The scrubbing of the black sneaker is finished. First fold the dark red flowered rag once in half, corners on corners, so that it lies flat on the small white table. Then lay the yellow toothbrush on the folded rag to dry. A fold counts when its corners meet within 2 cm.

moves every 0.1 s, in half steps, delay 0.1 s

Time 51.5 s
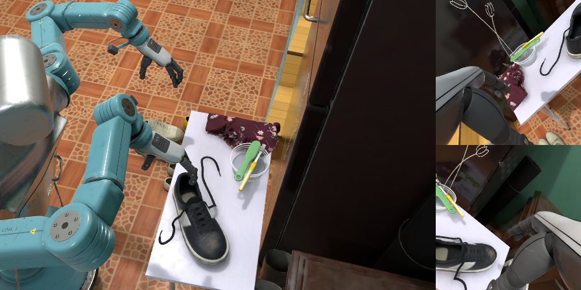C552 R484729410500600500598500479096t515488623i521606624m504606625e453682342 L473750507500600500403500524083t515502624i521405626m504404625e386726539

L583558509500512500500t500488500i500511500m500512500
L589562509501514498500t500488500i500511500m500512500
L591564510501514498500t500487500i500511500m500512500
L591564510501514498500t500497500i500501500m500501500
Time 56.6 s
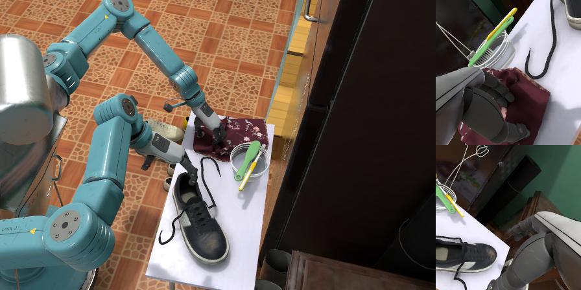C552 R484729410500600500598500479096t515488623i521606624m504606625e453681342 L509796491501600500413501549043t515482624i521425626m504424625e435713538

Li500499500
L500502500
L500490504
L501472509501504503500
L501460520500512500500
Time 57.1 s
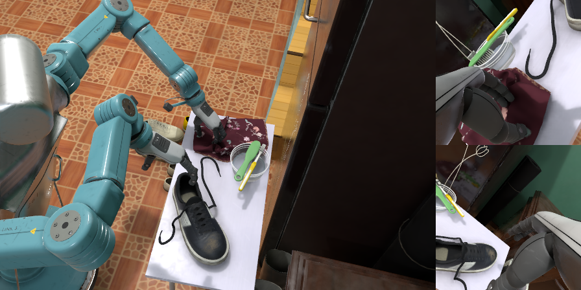C552 R484729410500600500598500479096t515488623i521606624m504606625e453681342 L509794492500600500413500550043t515482624i521424626m504424625e434714539

L499458530498520499500
L494474543498524499500
L491488550497528497500
L489498549497530497500
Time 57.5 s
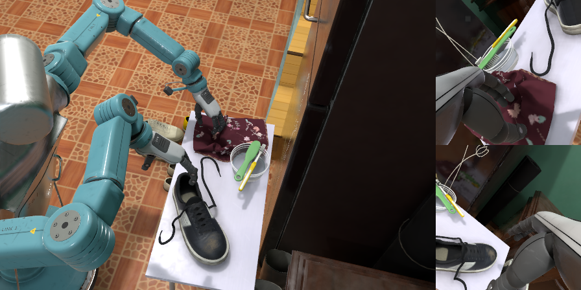C552 R484729410500600500598500479096t515488623i521606624m504606625e453681342 L507788500501600499423501563043t515482624i521424626m504424625e427716541

L491498544497528497500
L493500534497520497500
L497500525499514497500
L499500514501508498500
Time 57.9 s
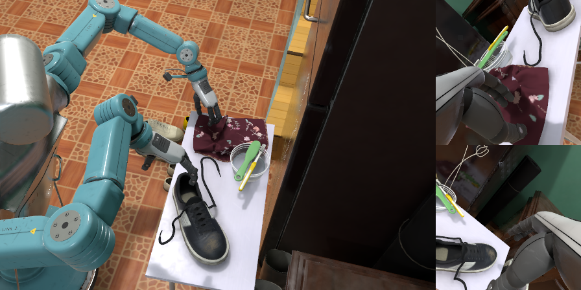C552 R484729410500600500598500479096t515488623i521606624m504606625e453681342 L506788507503600496433505574043t515482624i521424626m504424625e425717541

L500500506500504500500
L499502502
hold
hold
L498510510500506500500t500496500i500505500m500504500
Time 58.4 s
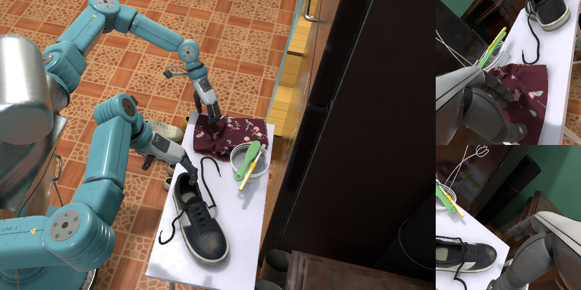C552 R484729410500600500598500479096t515488623i521606624m504606625e453681342 L506788508503600496435505576043t515482624i521424626m504424625e425717541

L496520520500510500500t500495500i500506500m500505500
L498526523500510500500
L497528518500508500500t499500500i500501500m499500500
L500528511t500493499i500505499m500502500
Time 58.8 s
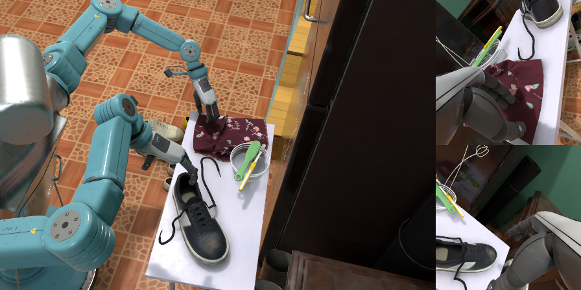C552 R484729410500600500598500479096t515488623i521606624m504606625e453681342 L506792511503600496439505579034t515478624i521430626m504429625e428716541

L500524504t500499500i500501500
L499516502t501495499i500504499
Lt501489498i500508499m500505499
Lt500501500i500499500m500501500
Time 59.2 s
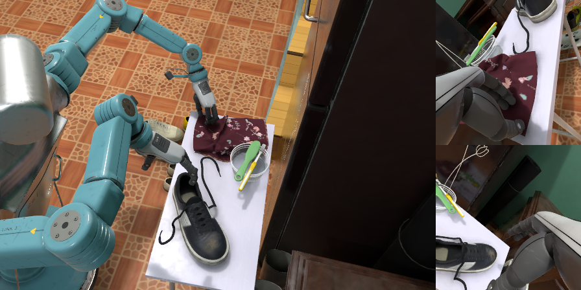C552 R484729410500600500598500479096t515488623i521606624m504606625e453681342 L505796512503600496440505580028t515474624i521433625m504430625e430715540

hold
hold
hold
L500502500
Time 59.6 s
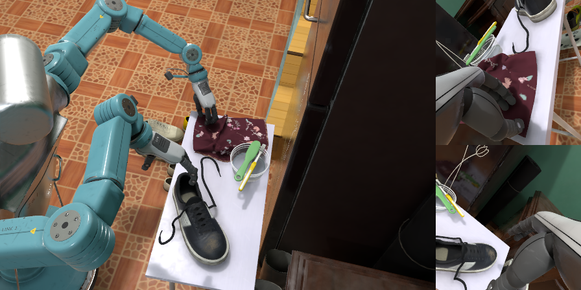C552 R484729410500600500598500479096t515488623i521606624m504606625e453681342 L505796512503600496440505580029t515475624i521431625m504431625e430715540

L500504500
hold
L500504500
Lt500500501
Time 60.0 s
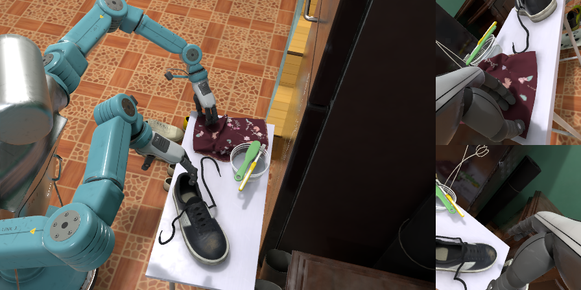C552 R484729410500600500598500479096t515488623i521606624m504606625e453681342 L505796512503600496440505580030t515476624i521431625m504431625e430715540

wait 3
Lt499497500i500502500m500502500
Lt499494500i500504500m500504500
Li500504500m500505500
Lt500494500i500504500m500505500
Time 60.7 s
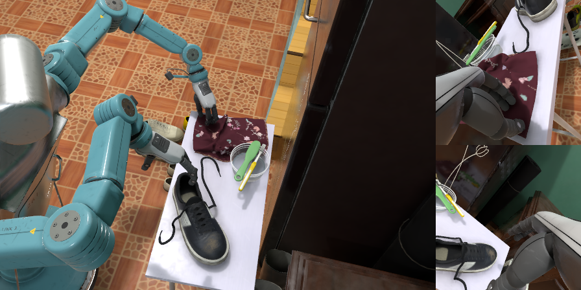C552 R484729410500600500598500479096t515488623i521606624m504606625e453681342 L506796512503600496440505580024t515472625i521433625m504434625e431715540

Lt500495500i500505500m500505500
Lt500495500m500505500
Lt500495500i500505500m500505500
Lt500495500i500505500m500505500
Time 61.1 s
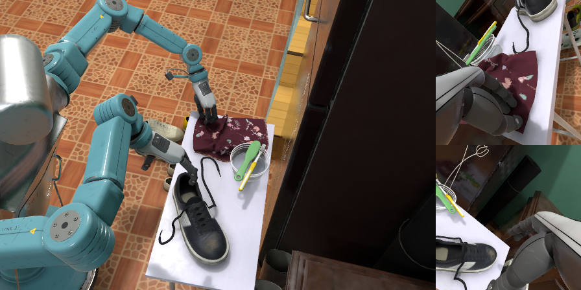C552 R484729410500600500598500479096t515488623i521606624m504606625e453681342 L506796512503600496440505580013t515467625i521439625m504440625e431715540

Lt500495500i500505500m500505500
Lt500495500i500505500m500505500
Lt500495500i500505500m500505500
Lt500495500i500505500m500505500
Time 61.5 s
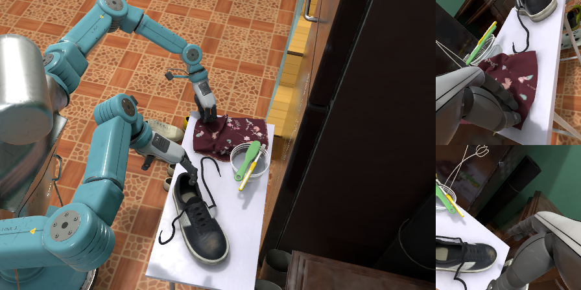C552 R484729410500600500598500479096t515488623i521606624m504606625e453681342 L506796512503600496440505580001t515461625i521444626m504445625e431715540

Lt500494500i500506500m500505500
Li500506499m500505500
L499506502t500495499i500507498m500506499
Lt501492497i499506498m500504498
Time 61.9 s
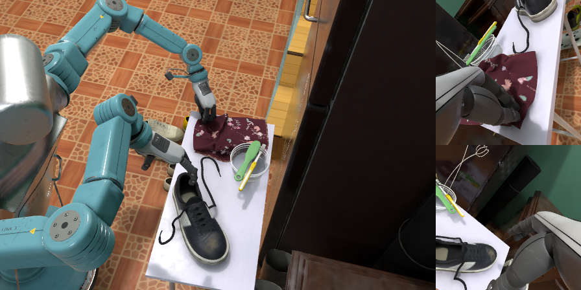C552 R484729410500600500598500479096t515488623i521606624m504606625e453681342 L506796512503600496440505580000t515459626i521449626m504449627e431715540

Lt501485495i499508497m500505497
Lt502481493i498511496m501506496
L498504499
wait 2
R497506503500494500500t500502501i500498501m500497500 L495484496
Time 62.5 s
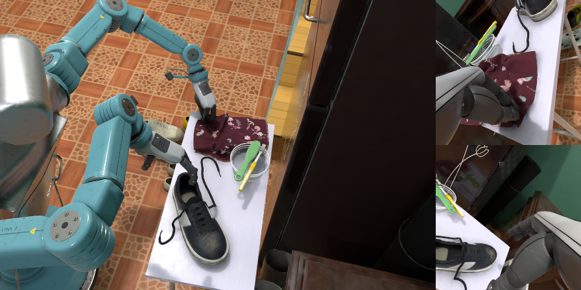C552 R484729410500600500598500479096t515488623i521606624m504606625e453681342 L506796512503600496440505580000t515457625i520449626m504450626e431715540

R495510507500490500500t500508501i500492501m500492500 L494462493
R493514508501486498500t500511501i500489501m500488500 L495442490
R492516510499482497500t500512501i500487500m500488500 L494434489
R489520511499480497500t500512500i500489500m500488500 L491432484
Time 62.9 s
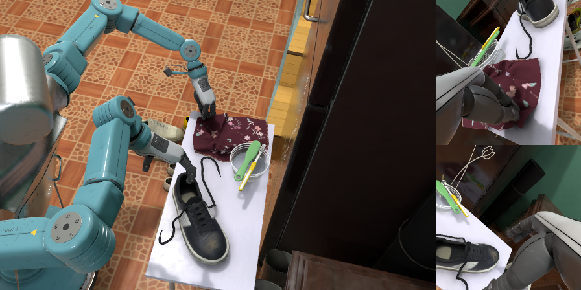C552 R483731411501600500599499487085t515497624i521596626m504597625e453683341 L505788511503600496440505580000t515457625i520449626m504450626e424718542

R489520513501480498500t500512500i500489500m500488500 L493432480
R490522515501478498500t500511500i500488500m500488500 L492434471500500500500
R489524517501476498500t500512500i500488500m500488500 L493438463500498500500
R488526519501474496500t500511500i500488500m500488500 L493440457
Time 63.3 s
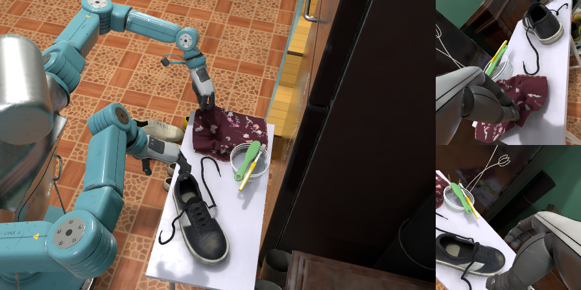C552 R481736414502600500600498503057t515510625i521582625m504583625e454686340 L503774506503600496440505580000t515457625i520449626m504450626e420720542

R488528519501474496500t500510500i500489500m500488500 L492442454500498500500
R488528519501474496500t500509500i500495500m500495500 L491444451500498500500
R488526519501474496500t500503500i500496500m500496500 L494444450
R489526517501472496500t500503500 L494446448500498500500
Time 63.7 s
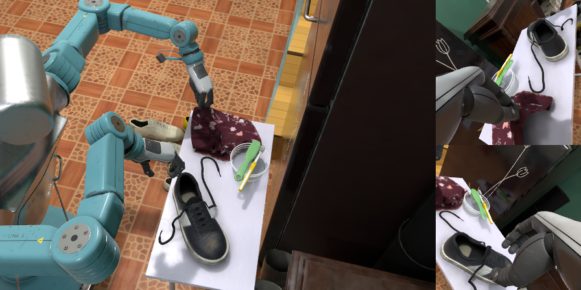C552 R479741418505600501598495521034t515522625i521570626m504571625e455689338 L501762496503600496438505579000t515457625i520449626m504450626e421719542

R489526517501472496500t500502499i500497499m500498499 L494450448
R489526517501474498500t500508498i500494499m500496499 L497456447497498501500
R491524518501476498500t500501500i500501500m500499500 L499464448497498501500
R491524518501478498500i500502501 L501470449
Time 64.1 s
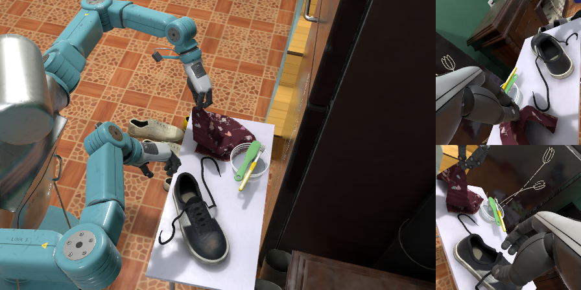C552 R477747422507600503592493540025t515527623i521566625m504568625e456693337 L500752485503600496437505578000t515457625i520449626m504450626e425716541

R492524516501476498500m500502501 L501474447500498500500
R492524516503476499500i500501500 L501476447
R492524516503476499500 L502476445500498500500
R491524518501476498500 L502476445498498499500
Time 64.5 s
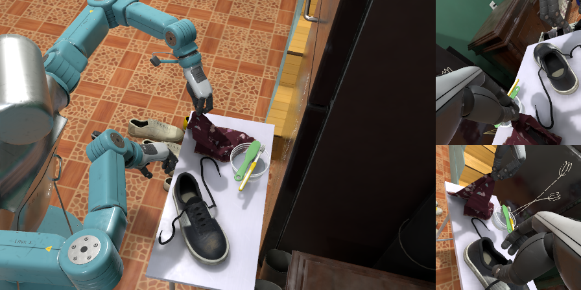C552 R475752426507600505583491555030t515525624i521569626m504569626e457697336 L501746474503600496436505577000t514457625i520449626m504450626e431710540

R492524516501478498500 L501476447498498499500
R495520513503482499500 L501480458500498500500
R496514509503486499500 L500486468500498500500
R498508506500492500500 L501492481
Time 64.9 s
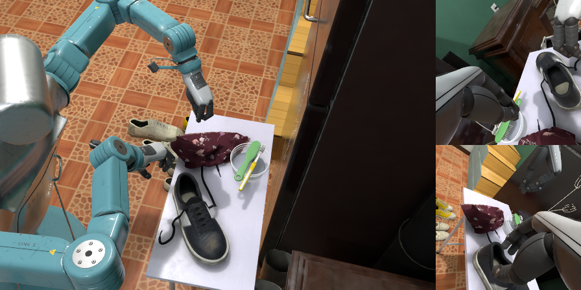C552 R473756429508599507575490565030t515524624i521569625m504569626e458700336 L501742465503600496435505576000t514456625i520449626m505452625e436705538

Lt501500499i501501499m500498500
hold
Lt501498499i500502499m500499500
Lt502489496i499508497m500503499
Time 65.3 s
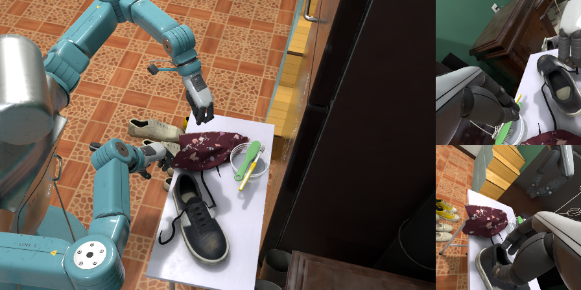C552 R473757429507599507573490568030t515524624i521569625m504569626e458701336 L501741463503600496435505576000t514458625i521449626m504450625e438704537

Lt501494499i499504499m500501500
Lt501496499
Lt501497499i500502499
Lt501498499m499500500
hold
Lt501497498m500500499
hold
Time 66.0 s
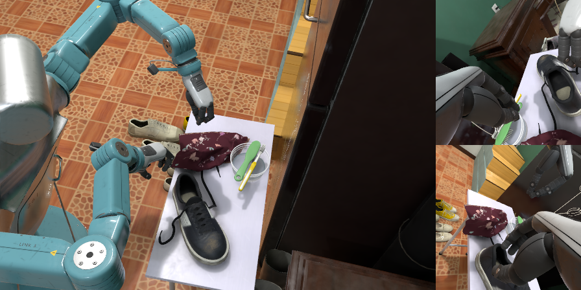C552 R473757429507599507573490568030t515524624i521569625m504569626e458701336 L501741463503600496435505576000t514458624i521448626m504450624e438704537

Lt501496499i500503499
Lm500501500
L496514509500498500500t501500500i500499500m500497501
L494532521502496501500t500511501i501488502m500492501
L491552535502494501500t500520500i500480500m500480501
L486568546502492501500t500522500i500480500m500483500
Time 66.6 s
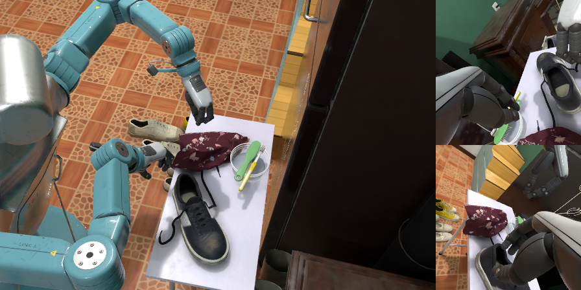C552 R473757429507599507573490568030t515524624i521569625m504569626e458701336 L500745466503600497433505574003t515462625i522443627m504445625e434708539

L483580554501488503500m500487500
L485582556502488501500m500492500e447542516
L486582552502490501500t501502500i499499499e451530511
L487582549502490501500
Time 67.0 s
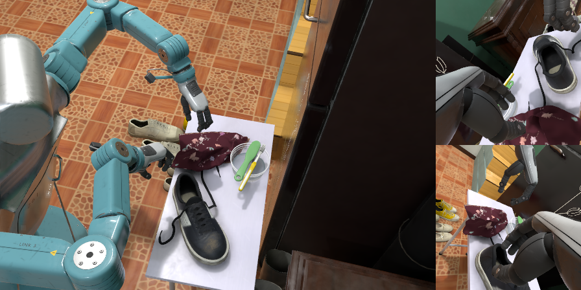C552 R473757429507599507573490568030t515524624i521569625m504569626e458701336 L498759475503600497428504570037t515480624i522426626m504429625e426715541

L493576540502490501500
L497568531502492501500
L499566523502494501500
L502566522500494500500
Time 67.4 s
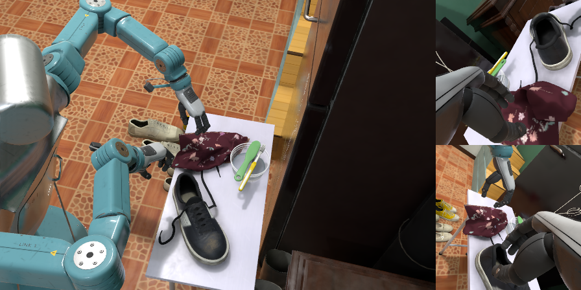C552 R473757429507599507573490568030t515524624i521569625m504569626e458701336 L496777484502600499424502564039t515480624i521427625m504426626e419719542

L502558518500496500500
L501546513500496500500
L502530507
hold
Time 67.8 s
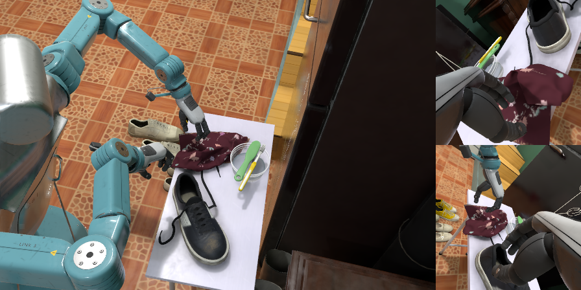C552 R473757429507599507573490568030t515524624i521569625m504569626e458701336 L496787488502600499422502562039t515480624i521427625m504426626e420719542

hold
hold
L498514499
L498528499
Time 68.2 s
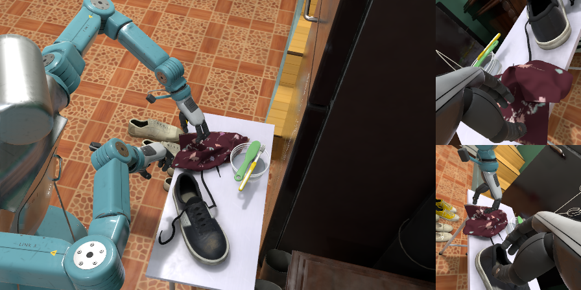C552 R473757429507599507573490568030t515524624i521569625m504569626e458701336 L496789488502600499422502562039t515480624i521427625m504426626e421719542

L498534499
L498530499
L498518499499500502500
hold
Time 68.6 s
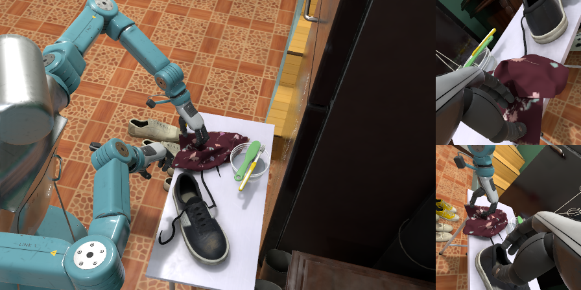C552 R473757429507599507573490568030t515524624i521569625m504569626e458701336 L496796488502600499422502562039t515480624i521427625m504426626e424718542

hold
hold
L500502500
L500504500
L500506500
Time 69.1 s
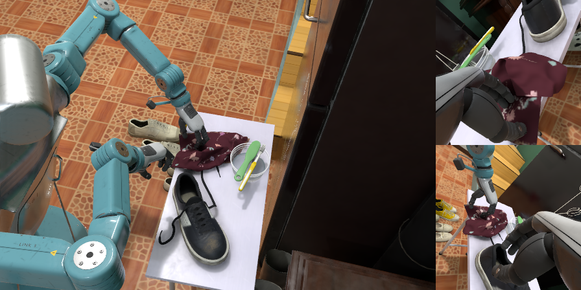C552 R473757429507599507573490568030t515524624i521569625m504569626e458701336 L496796488501600499422502562039t515480624i521427625m504426626e424718542

L500506500
L500506500
hold
Lt500499500
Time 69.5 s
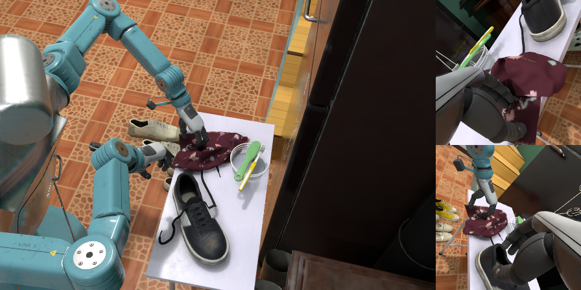C552 R473757429507599507573490568030t515524624i521569625m504569626e458701336 L496796488501600499422501562039t515481624i521427625m504427625e425717541

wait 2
Lt500494500i500504500m500505500
Lt500495500
Lm500505500
Lt500495500i500504500m500505500
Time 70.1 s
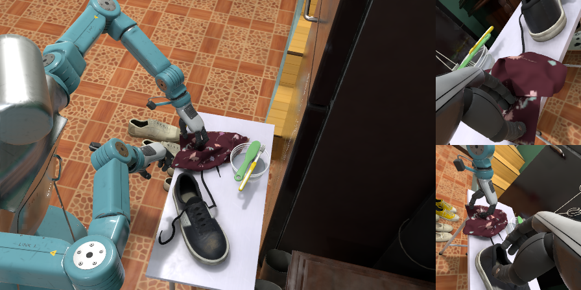C552 R473757429507599507573490568030t515524624i521569625m504569626e458701336 L496796488501600499422501562033t515478625i521430625m504431625e425718541

Lt500495500i500504500m500505500
Lt500495500m500505500
Lt500494500i500504501m500505500
Lt500494500i500504501m500505500
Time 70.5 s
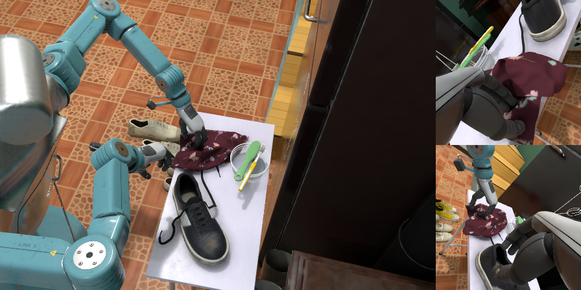C552 R473757429507599507573490568030t515524624i521569625m504569626e458701336 L496796488501600499422501562026t515476625i521434625m504436626e425718541

L500504500t500493500i500505500m500506500
Lt500493500i500507500m500506500
Lt500493500i500507500m500506500
L497506501t500492500i500506500m500506500
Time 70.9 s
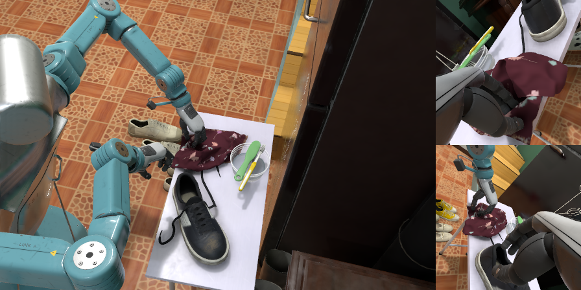C552 R473757429507599507573490568030t515524624i521569625m504569626e458701336 L496796488501600499422501562013t515470625i521441626m504444626e424718541

Lt500492499i500507499m500506499
Lt501491499i500507499m500506499
L500506500t501491499i500506500m500506500
Li500505499
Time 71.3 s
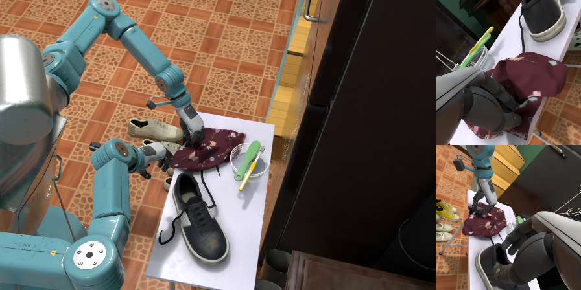C552 R473757429507599507573490568030t515524624i521569625m504569626e458701336 L496796488501600499422501562000t515464625i521448626m504450625e424718541

Lt501492500i500505499
Li500503499
L499506502t501486495i499508497m501505497
Lt503477491i498514494m501508496
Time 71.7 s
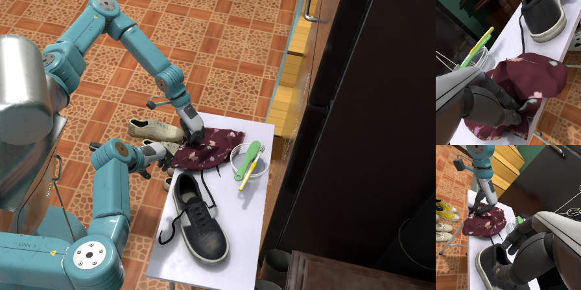C552 R473757429507599507573490568030t515524624i521569625m504569626e458701336 L496796488501600499422502562000t514463626i521449626m504451626e424718541

Lt503471487i497519491m501510494
hold
L499504502
Li497517492
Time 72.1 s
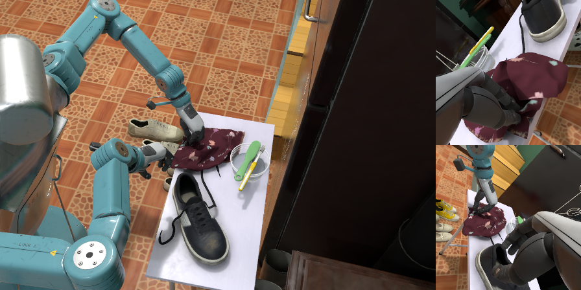C552 R473757429507599507573490568030t515524624i521569625m504569626e458701336 L496796488501600499422502562000t514462626i522452625m504453626e424718541

hold
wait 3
L500488500
L502470501
L505456498501500498500
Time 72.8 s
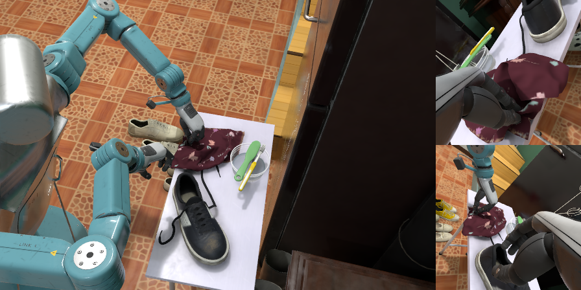C552 R473757429507599507573490568030t515524624i521569625m504569626e458701336 L496794488501600499421501562000t514462626i522451625m504453626e423718542

L507452494
L511452489
L513454488
L514456486
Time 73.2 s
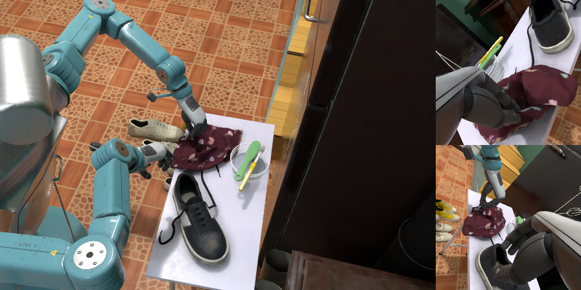C552 R473757429507599507573490568030t515524624i521569625m504569626e458701336 L498784486502600499422502562000t514462626i522451625m504453626e422719542

L514456486
L514462486
L511468489
L507482494
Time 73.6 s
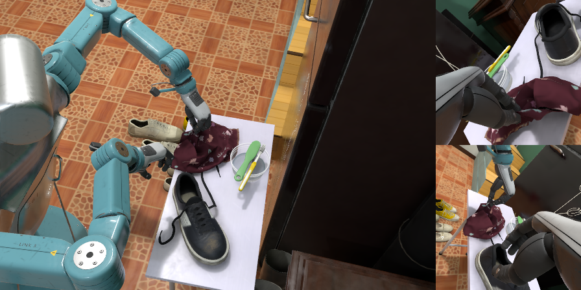C552 R473757429507599507573490568030t515524624i521569625m504569626e458701336 L501776483502600499421502562000t514462626i522451625m504453626e424717542

hold
L500500500
hold
hold
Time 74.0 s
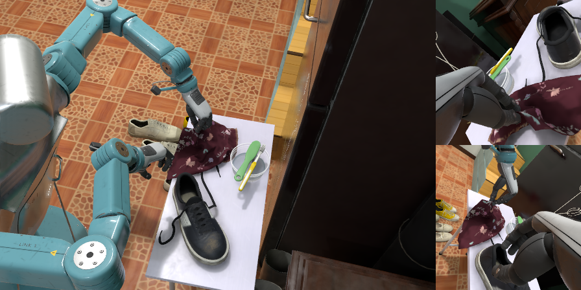C552 R473757429507599507573490568030t515524624i521569625m504569626e458701336 L501775483501600499422502562000t514462626i522451625m504453626e424717541

hold
hold
hold
hold
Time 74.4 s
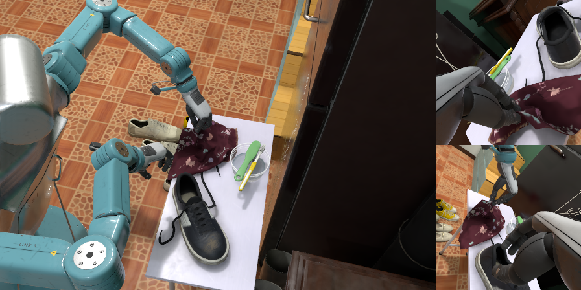C552 R473757429507599507573490568030t515524624i521569625m504569626e458701336 L501775483502600499422502562000t514462626i522451625m504453626e424717541

hold
hold
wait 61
L505482493500498500500
L507464488
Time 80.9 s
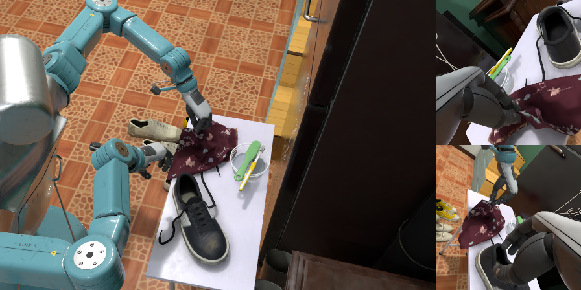C552 R473757429507599507573490568030t515524624i521569625m504569626e458701336 L501774483502600499421502562000t514462626i522451625m504453626e425717541

L509452482
L512448481
L512446479500498500500
L511446478
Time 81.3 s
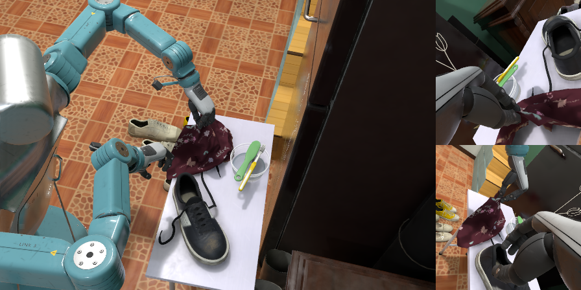C552 R473757429507599507573490568030t515524624i521569625m504569626e458701336 L503763479502600499421502561000t514462626i522451625m504453626e429714541

L509446478500498500500
L509446478
L508446475500498500500
L506448474499496502500
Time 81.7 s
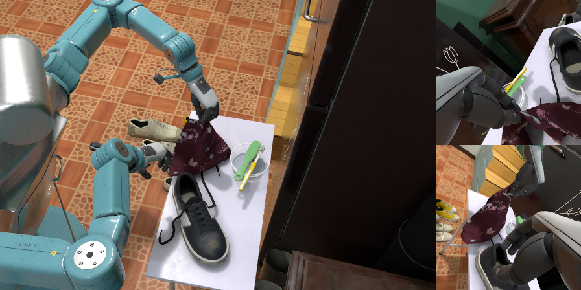C552 R473757429507599507573490568030t515524624i521569625m504569626e458701336 L505752474502600499420502560000t514462626i522451625m504453626e433709539

L505450472499496502500
L505450472500496500500
L503456475
L501466481500498500500
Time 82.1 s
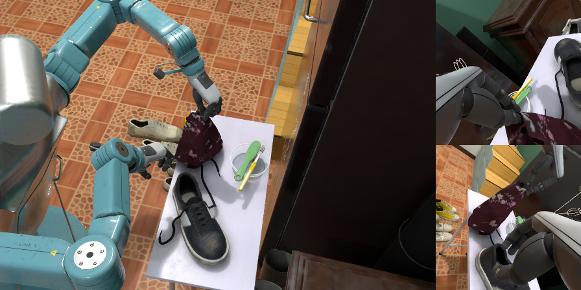C552 R473757429507599507573490568030t515524624i521569625m504569626e458701336 L506742468501600499418502558000t514462626i522451625m504453626e438703537

L502482490
hold
hold
hold
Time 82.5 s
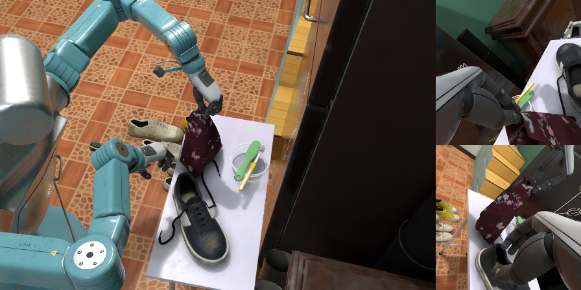C552 R473757429507599507573490568030t515524624i521569625m504569626e458701336 L506739467501600499418501557000t514462626i522451625m504453626e439701536

hold
hold
hold
hold
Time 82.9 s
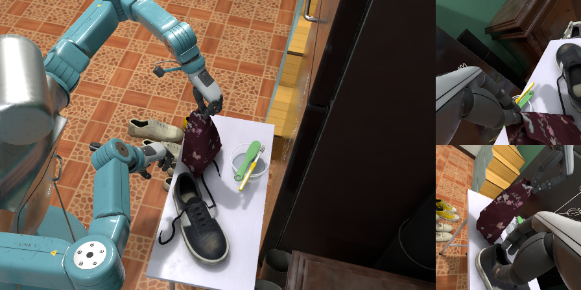C552 R473757429507599507573490568030t515524624i521569625m504569626e458701336 L506739467501600499418501557000t514462626i522451625m504453626e439701536

hold
hold
hold
hold
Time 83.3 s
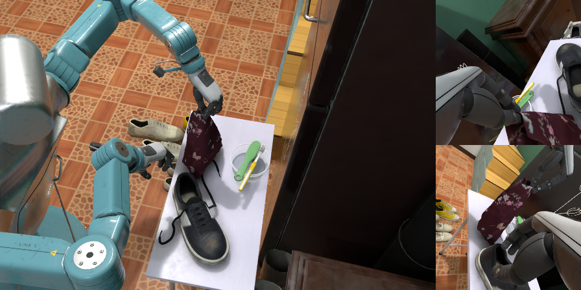C552 R473757429507599507573490568030t515524624i521569625m504569626e458701336 L506739467501600499418501557000t514462626i522451625m504453626e439701536

hold
hold
hold
hold
